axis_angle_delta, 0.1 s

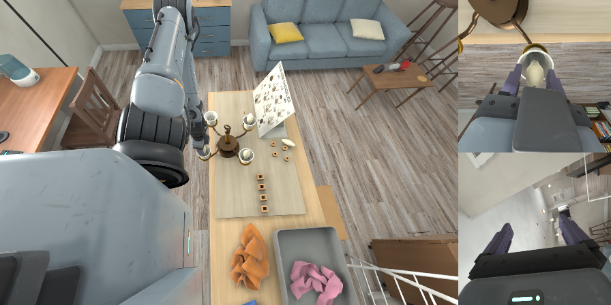R 579 -395 1560, 98 -5 18, 18 24 -95, 94. L 62 503 995, 0 0 -100, -23 -97 0, 52. Base. Head 85 63. Camera 165 62 1802, 4 44 -89, 100 -9 0

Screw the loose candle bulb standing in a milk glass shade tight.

right position: 0.0 0.0 0.0
left position: 0.1 -0.1 -0.1; rotation: 0.00 0.00 1.00 28.5
base: 0.0 0.0 0.0
head: -0.1 0.0
